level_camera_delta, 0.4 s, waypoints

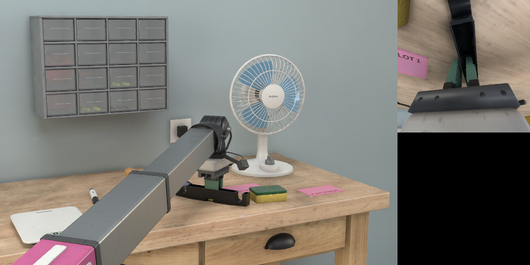R 43 468 1612, 0 100 0, -47 0 -88, 13. Camera 1373, 0 18 98, 100 0 0

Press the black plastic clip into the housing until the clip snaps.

R500500501500500500499
